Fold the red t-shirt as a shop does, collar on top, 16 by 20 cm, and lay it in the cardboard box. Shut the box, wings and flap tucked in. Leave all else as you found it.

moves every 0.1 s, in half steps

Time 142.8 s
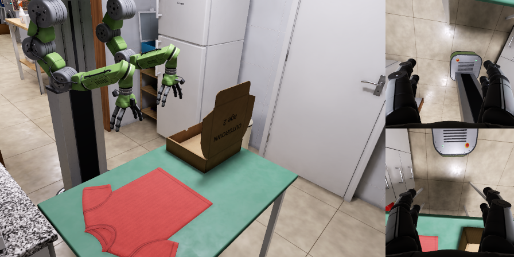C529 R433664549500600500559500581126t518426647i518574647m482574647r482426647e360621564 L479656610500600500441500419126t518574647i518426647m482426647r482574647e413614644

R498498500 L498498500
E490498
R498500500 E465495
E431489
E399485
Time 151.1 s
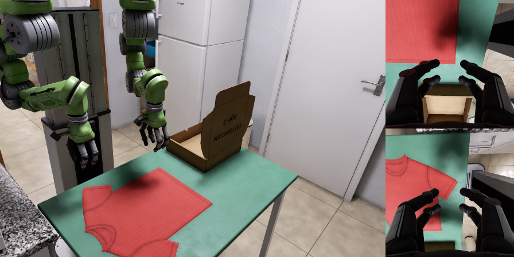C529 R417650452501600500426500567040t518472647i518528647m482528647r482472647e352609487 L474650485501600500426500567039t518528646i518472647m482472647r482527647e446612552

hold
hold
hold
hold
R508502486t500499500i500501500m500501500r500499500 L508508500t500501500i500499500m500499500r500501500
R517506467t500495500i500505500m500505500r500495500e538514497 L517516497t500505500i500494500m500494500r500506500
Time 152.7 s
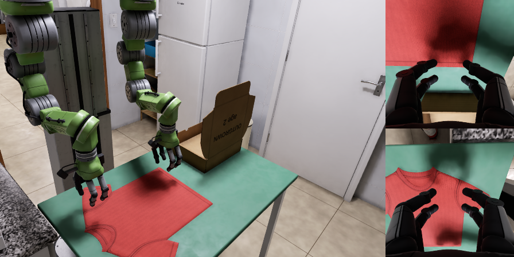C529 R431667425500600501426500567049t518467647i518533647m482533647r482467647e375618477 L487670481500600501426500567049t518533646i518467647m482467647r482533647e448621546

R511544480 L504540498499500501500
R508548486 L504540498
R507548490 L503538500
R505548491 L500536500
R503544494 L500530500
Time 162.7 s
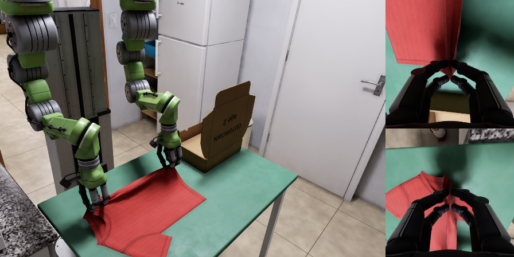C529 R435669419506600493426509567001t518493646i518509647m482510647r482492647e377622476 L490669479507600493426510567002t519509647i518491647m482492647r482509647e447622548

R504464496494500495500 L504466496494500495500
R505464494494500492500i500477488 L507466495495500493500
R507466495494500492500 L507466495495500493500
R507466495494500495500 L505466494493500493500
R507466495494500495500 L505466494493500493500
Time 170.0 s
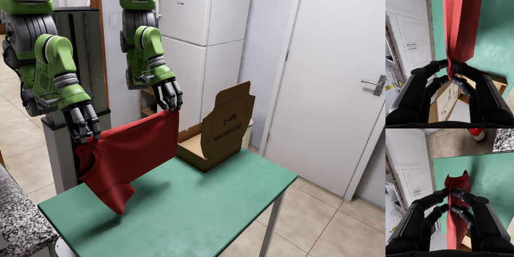C529 R435608419539585465437553557000t518493646i518509646m482509646r482492647e374610479 L490608479539585465437553557002t519509646i518491647m482492647r482509647e446609552

R486500515501500501500 L485500513
R488500513 L486500512
R488502510 L488500510500500503500
R488502510501500501500 L488502510
R490500510 L489502509501500501500
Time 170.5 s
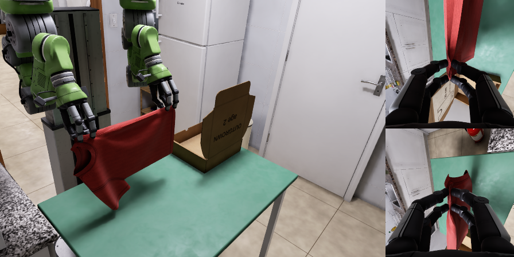C529 R432608422538585465437552558000t518493646i518509646m482509646r482492647e371610483 L486608482538586465436552557002t519509646i518491647m482492647r482509647e445608557

R492500509 L492502509e500500506
R493500505500500503500 L495500506e500504503
R494502503 L496500504501500501500
R497502503 L497500503
R497502503 L497502503
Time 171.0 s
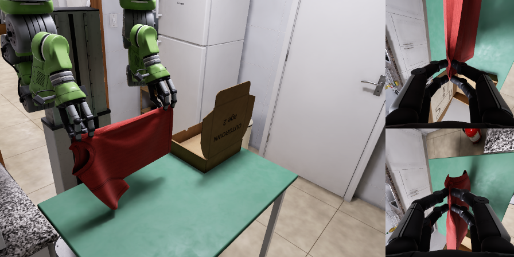C529 R430609424537586466436550558000t518493646i518509646m482509646r482492647e369609484 L485609484537586466436550558002t519509646i518491647m482492647r482509647e445608558

R500502500 L499504501
R503506497501500501500 L503506497
R507510493 L507510493
R511514488 L512514490
R515518487 L515518487
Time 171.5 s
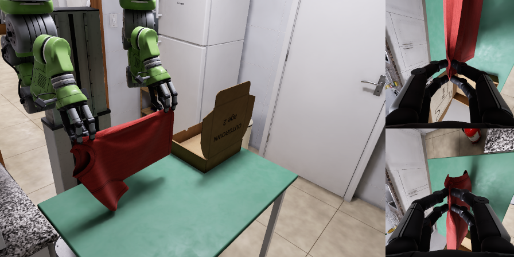C529 R431611423536587466436550558000t518493646i518509646m482509646r482492647e370610483 L486611483537587467436550558002t519509646i518491647m482492647r482509647e445609557

R518520484 L518520484
R518518484 L518520484
R516518485 L516516485
R516516485 L516514485
R516514485 L516514485
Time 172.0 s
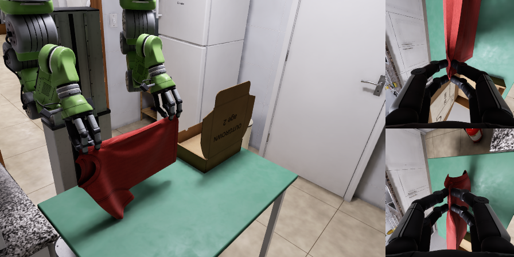C529 R436616419536587466436549558000t518493646i518509646m482509646r482492647e373614480 L490616478537587467436550558002t519509646i518491647m482492647r482509647e446612553

R515512487 L516512485
R516510485 L516512485
R516510485 L516510485
R516510485 L516510485
R516510485 L516510485
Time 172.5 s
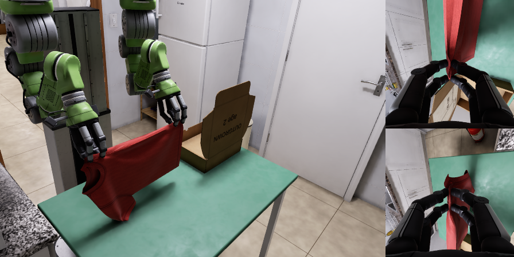C529 R441619414536587466436549558000t518493646i518509646m482509646r482492647e377616476 L495619474537587467436550558002t519509646i518491647m482492647r482509647e447614548

R516510485 L518512487
R516510485 L516510485
R516510485 L516510485
R516512485 L515512487
R515512487 L515512487
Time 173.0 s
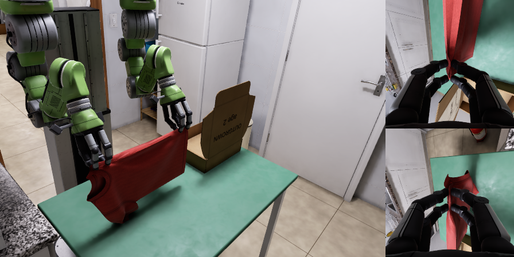C529 R445622410536587466436549558000t518493646i518509646m482509646r482492647e381617472 L500622470537587467436550558002t519509646i518491647m482492647r482509647e449616544

R514512488 L514512488
R514512488 L514512488
R514514488499500499500 L514514488
R514514488 L514512488
R514514488 L512514490
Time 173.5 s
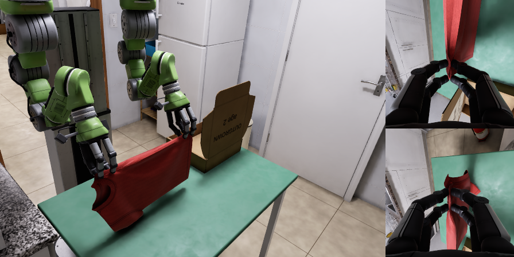C529 R449626406536587466436550558000t518493646i518509646m482509646r482492647e383619470 L504626466537587467436550558002t519509646i518491647m482492647r482509647e451617541

R514514488 L514514488
R512514490 L514514488
R512514490 L512514490
R512514490 L512514490
R512514490 L512514490
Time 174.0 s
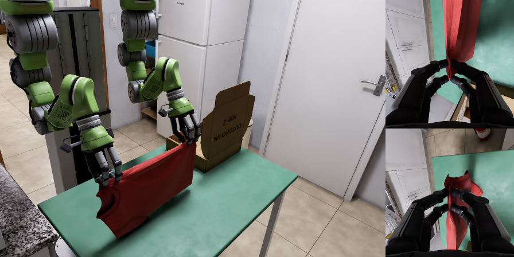C529 R453631403536587466436550558000t518493646i518509646m482509646r482492647e385621468 L508630462537587467436550558002t519509646i518491647m482492647r482509647e452619539

R512514490 L511516491
R511514491 L511514491
R510512490 L511514491
R510514490 L511514491
R511514491 L511514491
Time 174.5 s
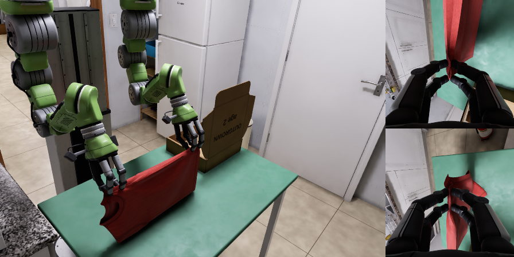C529 R457635400536587466436550558000t518493646i518509646m482509646r482492647e387622466 L511635459537587467436550558002t519509646i518491647m482492647r482509647e453620537

R511514491 L511516491
R510516493 L511516491
R508516491 L508514491
R508514491 L507514493
R508514491 L510514493
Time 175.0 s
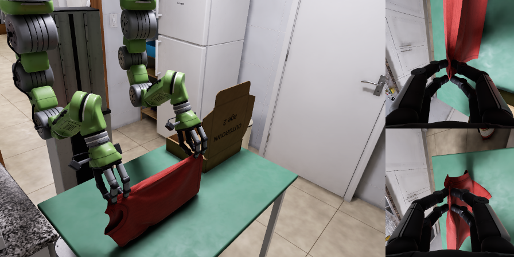C529 R459639397536587466436550558000t518493646i518509646m482509646r482492647e389623464 L514639457537587467436550558002t519509646i518491647m482492647r482509647e454621535

R510514493 L510514493
R508514494 L510514493
R508512494 L508514494
R507514493 L508514494
R508514494 L507514495
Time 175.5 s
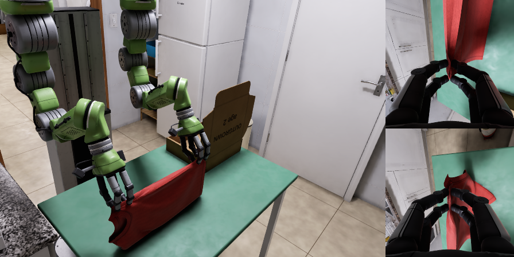C529 R462643395536587466436550558000t518493646i518509646m482509646r482492647e390624463 L517643454537587467436550558002t519509646i518491647m482492647r482509647e456622534

R508512494 L507512495
R507512495 L507512493
R505514494 L507512493
R505512494 L505512494
R505510494 L506512497
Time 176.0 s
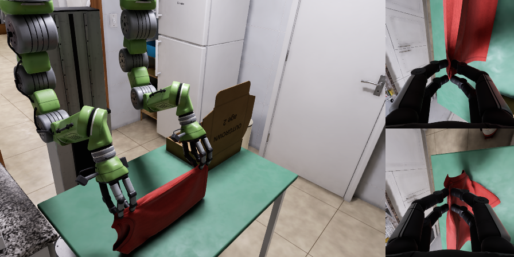C529 R465647392536587466436550558000t518493646i518509646m482509646r482492647e391625462 L519647452537587467436550558002t519509646i518491647m482492647r482509647e456622533

R504510496 L506510497
R506512497 L506510497
R504510496 L504510496
R503508497 L503510497
R503508497 L503510497
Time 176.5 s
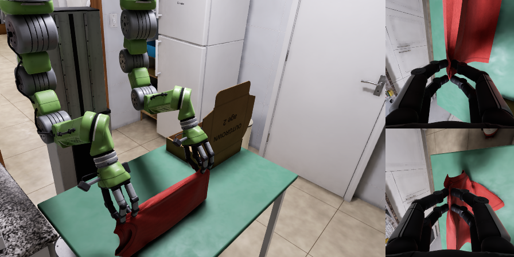C529 R466650391536587466436550558000t518493646i518509646m482509646r482492647e392625462 L521650451537587467436550558002t519509646i518491647m482492647r482509647e457623532

R504508498 L503508497
R503506500 L501504499
hold
hold
hold
hold
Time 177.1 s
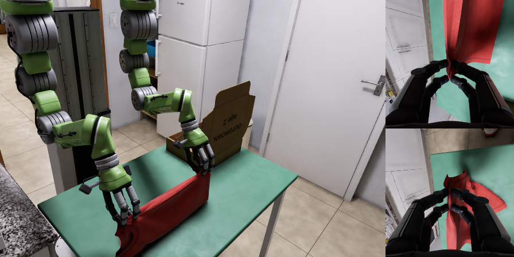C529 R467652390537587466436550558000t518493646i518509646m482509646r482492647e392626461 L521652450537587467436550558002t519509646i518491647m482492647r482509647e457623532

R501492499 L503494500
R504488496 L506488497
R505484494 L507484495
R507484493 L508486494
R510486493 L510486493500502500500
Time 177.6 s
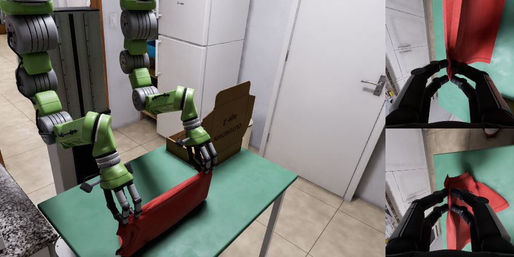C529 R469649389537587466436550558000t518493646i518509646m482509646r482492647e394625459 L523649449537587467436550558002t519509646i518491647m482492647r482509647e459622530

R510488493501500499500 L508486491
R510490493 L510490493
R510492490 L510494493
R510498490 L511498491
R510502493 L511502491
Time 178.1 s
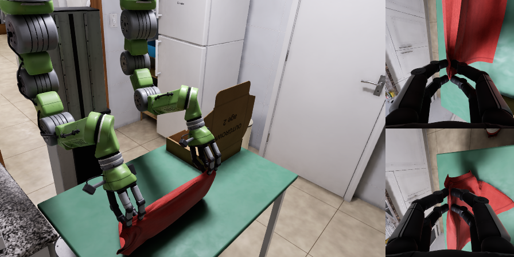C529 R471648386537587467436550559000t518493646i518509646m482509646r482492647e397624456 L526648446537587466436550559002t519509646i518491647m482492647r482509647e461621526

R510506493 L510506493
R510510493 L508508491
R508512494 L507512493
R508510494 L505512494
R504512496 L506512497
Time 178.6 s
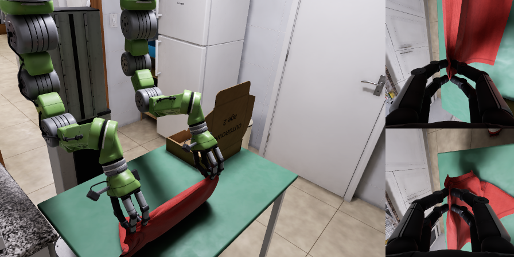C529 R474651384537587467436550558000t518493646i518509646m482509646r482492647e399624455 L529651443537587467436550559002t519509646i518491647m482492647r482509647e463621524

R504512496 L506512497
hold
hold
L499498501
hold
hold
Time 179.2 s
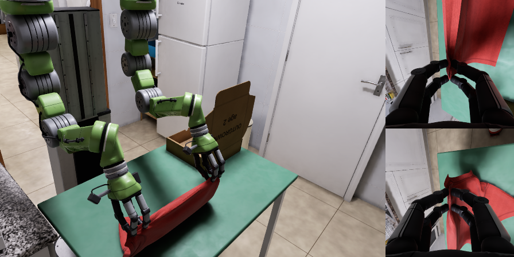C529 R475652383537587467436550558000t518493646i518509646m482509646r482492647e399624454 L529652443537587466436550559002t519509646i518491647m482492647r482509647e463621524

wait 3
R496498504 L495498506
R492500509 L492500509
R490500510 L489500509
R488498510 L488500510
R488500510 L489500512
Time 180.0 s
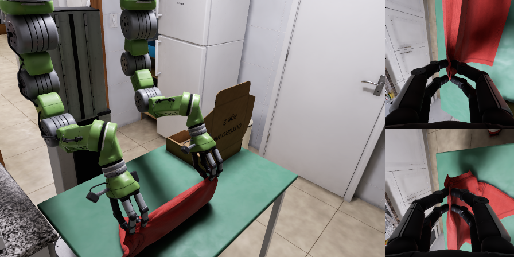C529 R473652385537587466436550558000t518493646i518509646m482509646r482492647e398624456 L528652444537587466436550559002t519509646i518491647m482492647r482509647e462622526

R488502510 L489500512
R489502512 L488502510
R488502513 L488502510
R488502513 L488500513
R486502512 L486502515
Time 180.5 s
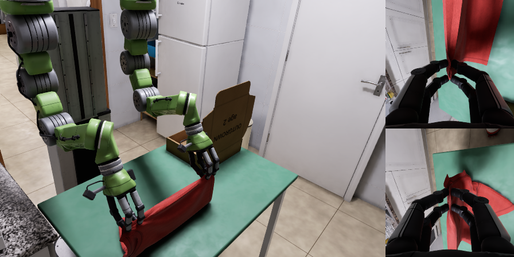C529 R470653387537587466436550558000t518493646i518509646m482509646r482492647e395625459 L525653447537587466436550559002t519509646i518491647m482492647r482509647e460623529

R485504513 L486504512
R486504512 L486504512
R486504512497500500500 L486504512
R486506512 L488506513497500500500
R488508513 L486508515
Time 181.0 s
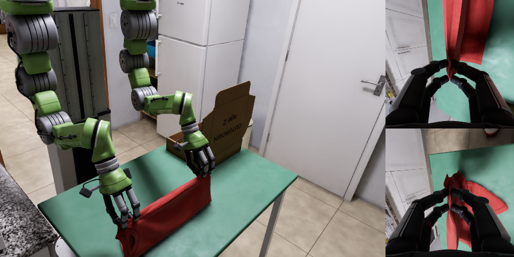C529 R467654390537586466436551558000t518493646i518509646m482509646r482492647e391626462 L522654450537587466436550558002t519509646i518491647m482492647r482509647e457624532

R486508515 L485508513499500499500
R485510513500500497500 L486510512
R486512512 L486512512499500499500
R486512512499500499500 L486514512499500499500
R488514513 L486514515
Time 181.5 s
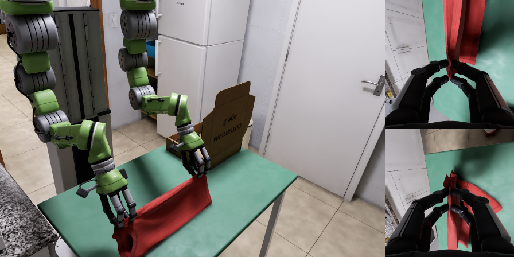C529 R464657393538586465437552558000t518493646i518509646m482509646r482492647e387627466 L518658453538586465437551558002t519509646i518491647m482492647r482509647e453625537

R486516515499500499500 L488514513499500499500
R486514512 L488516513
R485516513499500499500 L486516512499500499500
R486516512 L485516513
R486518512499500499500 L485518513499500499500
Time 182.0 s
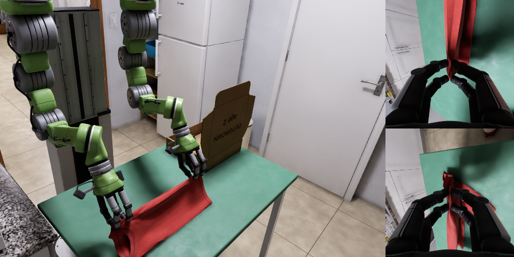C529 R461662396539585464437553557000t518493646i518509646m482509646r482492647e382628471 L515662456538585464437552557002t519509646i518491647m482492647r482509647e450626542

R485518513 L488518513
R485516513499500499500 L486518512499500499500
R486516515 L485516513
R486516512499500499500 L485514513497500497500
R486514512 L485514513
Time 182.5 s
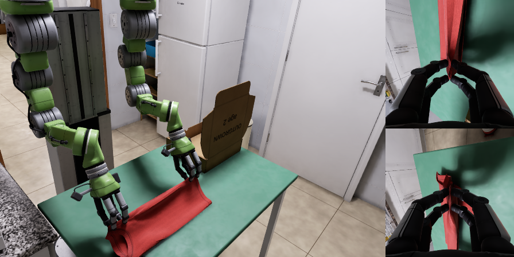C529 R457667399540584464438554557000t518493646i518509646m482509646r482492647e378629475 L511667459539584463438554557002t519509646i518491647m482492647r482509647e447626547

R485514513499500499500 L486514515
R486514515 L486514515
R486514515499500499500 L485514513499500499500
R485514513 L486514512
R485512513499500499500 L485514513
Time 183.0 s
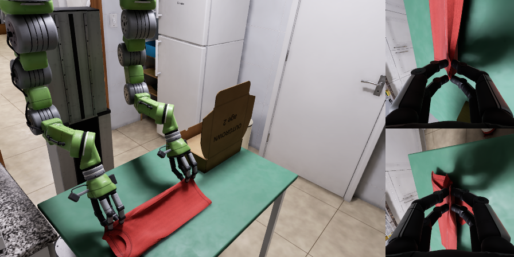C529 R453671403540584463438555556000t518493646i518509646m482509646r482492647e374628479 L508671462540584463438555556002t519509646i518491647m482492647r482509647e444626552

R486512512 L486512512
R486512512 L488512513499500499500
R486512512499500499500 L488512513
R488512510 L486512512
R489514512 L488510510499500499500
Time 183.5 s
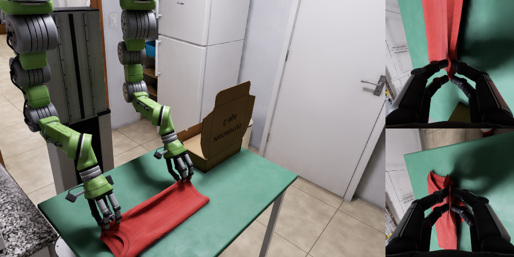C529 R450674405541583462438556556000t518493646i518509646m482509646r482492647e370628483 L505674465541583462438556556002t519509646i518491647m482492647r482509647e442626557

R489512512 L489512512
R488510510 L488512510
R488510510499500499500 L488512510
R488510510 L489510509
R490510510 L490510510499500499500
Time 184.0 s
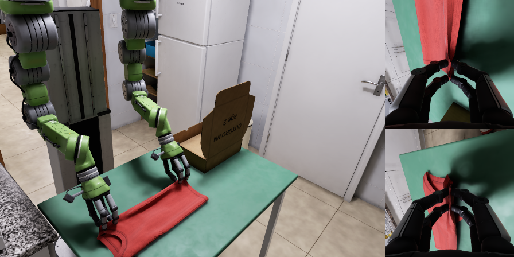C529 R447677408541583462439556555000t518493646i518509646m482509646r482492647e367627486 L502677468541583462439556556002t519508646i518491647m482492647r482509646e441626560

R492510509 L490508510
R490510507 L490508510
R489508509499500499500 L490508507
R490508507 L492508506
R492508509 L492508506499500499500
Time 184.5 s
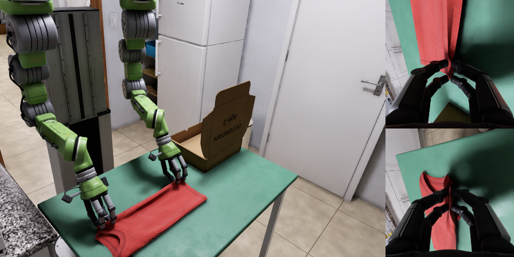C529 R445680410542582461439557555000t518493646i518509646m482509646r482492647e364626489 L499680470541582461439557555002t519508646i518491647m482492647r482509646e440625563

R493506507 L493508507
R495504506 L493506507
hold
R499502501
L500500500
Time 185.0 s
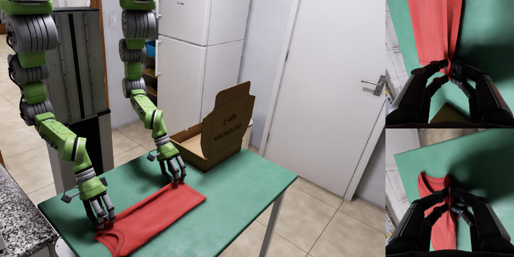C529 R444681411542582461439557555000t518493646i518509646m482509646r482492647e363626490 L498681471542582461439557555002t519508646i518491647m482492647r482509646e439625565

hold
hold
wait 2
R497498503501500499500 L497500503
R493500505 L495500506501500499500
R492500506 L493500507
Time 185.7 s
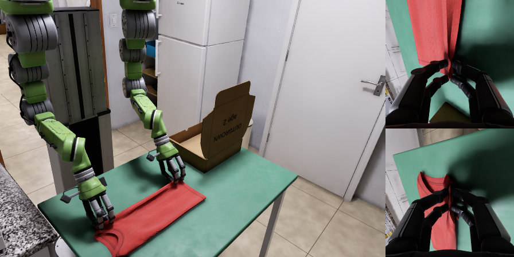C529 R443681412542582462439557555000t518493646i518509646m482509646r482492647e363626491 L498681472542582461440557555002t519508646i518491647m482492647r482509646e439625566

R495500506 L495500506
L496500504
R499500501
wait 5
Rt500513493i500480490m500480490r500522488 Lt500486493i500522489m500522488r500479489
R499498501t500503497i500492495m500492495r500509494 L499500501t500496497i500509495m500509494r500491495
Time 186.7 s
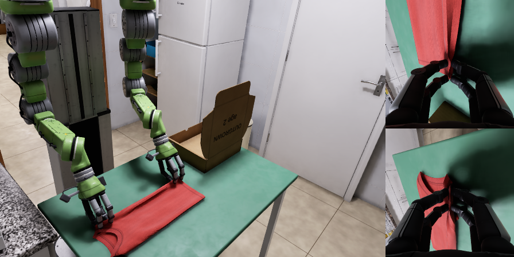C529 R443681413542582462439557555000t518493646i518509646m482509646r482492647e362625491 L497681472542582461440557555002t519509646i518491647m482492647r482509646e439624567

Rt500492499i500506499m500506499r500494498 Lt500507499i500495498m500494498r500506499
R497498503t500488500i500511500m500511500r500488499 L497498503t500511500i500489499m500488499r500511500
R496498502t500488501i500513501m500512501r500487500 Lt500512501i500488501m500487501r500513501
R496498502t500493501i500509501m500508501r500491501 L497498503t500507501i500491501m500491501r500509501
R497498503i500503501m500503501r500497501 L497498503t500502501i500497501m500497501r500503501
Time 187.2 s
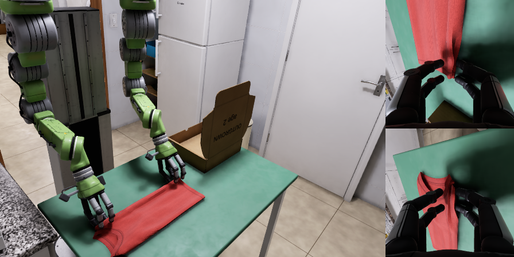C529 R442681413543582462440557555022t518480646i518519646m482519646r482481646e362625492 L497681473542582461440557555023t519520646i518481646m482481646r482519646e439624567

R497500503t500501500 L497498503t500499500
R497500503t500501500 Lr500499500
Rm500499500 L497498500
R499498501
hold
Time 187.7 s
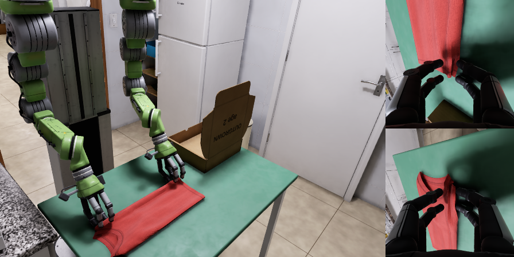C529 R441681414543582462439557555024t518480647i518520647m482520647r482480647e361625492 L496681473542582461440557555024t519520647i518480647m482480647r482520647e439624568

R499500501499500499500
R500500500
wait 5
R500500500
hold
hold
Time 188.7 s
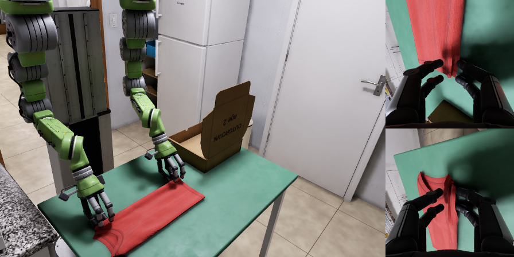C529 R441681413543581461440558555024t518480647i518520647m482520647r482480647e361625493 L496681473542582461440557555024t519520647i518480647m482480647r482520647e439624568

R496494504503500503500 L496494504501500501500
R492486509504500504500 L492486509503500503500
R489480512504500504500 L489480512504500504500e499500504
R488478513505500507500 L486478512505500507500e499500504
R486476512506500508500 L485476513506498508500e500500503
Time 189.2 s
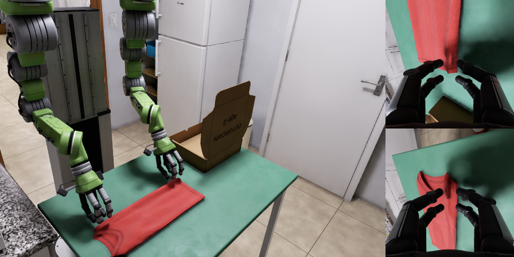C529 R439677416540584464438554557024t518480647i518520647m482520647r482480647e360624493 L494677475540584464438554557024t519520647i518480647m482480647r482520647e439624569

R488472510507500507500 L488472513507498507500
R488470510509500508500 L489470509507500507500
R489466509507500510500 L489468509507500510500
R490466510509500511500 L492466509509500511500
R492466509509500511500 L492466509510500510500
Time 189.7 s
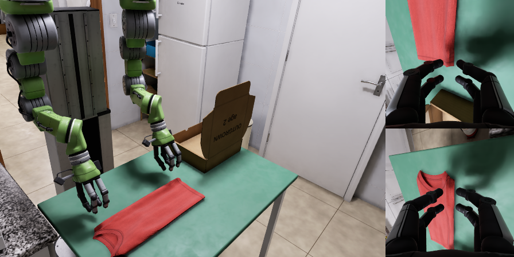C529 R436669419533589470434545560024t518480647i518520647m482520647r482480647e362623492 L490669478533589470434545560024t519520647i518480647m482480647r482520647e439623567

R492468506509500511500 L493466507510500510500
R493468505510500510500 L492466506509500511500
R496468504509500508500 L493468505507500510500
R496470504507500510500 L496470504509500508500
R496474504506500508500 L497474503507500507500
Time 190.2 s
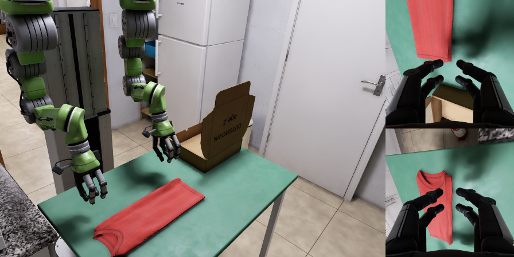C529 R434661420525594477431534563024t518480647i518520647m482520647r482480647e366622487 L488661480526594477430535563024t519520647i518480647m482480647r482520647e441621562

R499480501506500505500 L499478501506500505500
R499488501
L500496500
hold
hold
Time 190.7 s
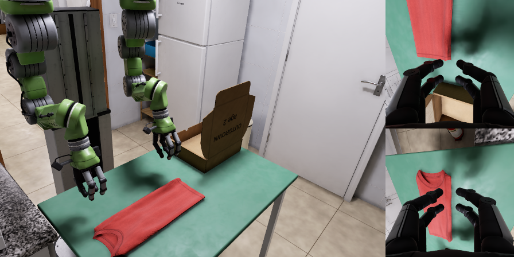C529 R434658421523595480430531564024t518480647i518520647m482520647r482480647e368622485 L488658480523595479430531564024t519520647i518480647m482480647r482520647e442620560

R501500501501506499500t500497500i500503500m500503500r500497500 L504500493501506501500t500503500i500498500m500498500r500503500
R504500504503512497500t500492500i500508500m500508500r500492500 L508500483503514503500t500508500i500492500m500492500r500508500
R506500505504518496500t500487500i500513500m500513500r500487500 L512500475506518503500t500513500i500488500m500487500r500513500
R507500507506520497500t500490500 L513500474506520503500t500510500i500489500
R509500508506520497500 L515500473507522504500
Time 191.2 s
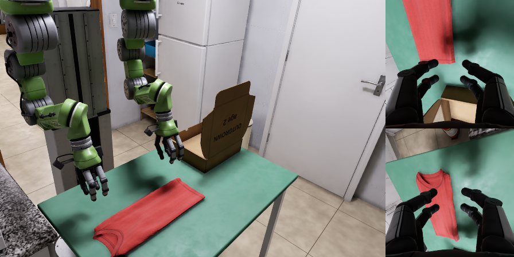C529 R435658422523595480440530574048t518468647i518532647m482532647r482468647e367622485 L491658475518596480439527574048t519532647i518469647m482468647r482532647e444621553

R507500510505522494500 L514498470507524504500
R509500511505524494500 L511498467507526504500
R512498511505526494500 L511498467507528504500
R513500512505528494500 L511498464507530504500
R512500514508528494500 L511498461509530503500
